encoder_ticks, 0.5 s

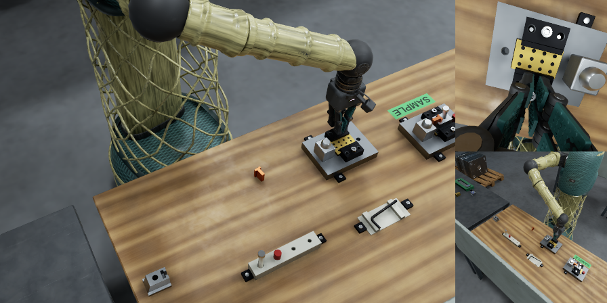R joints 100 11 60 87 -78 -62 -97, 763 104 79, 1 1 -100, -22 -98 -1, 6. Torso joints 764. Base. Camera 1290 -682 1123, -48 38 -79, 62 79 0
3184,2175,2730,3038,1162,1338,943,6,764,0,0,2048

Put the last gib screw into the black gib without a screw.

3205,2154,2682,3035,1194,1379,1313,0,763,0,0,2048
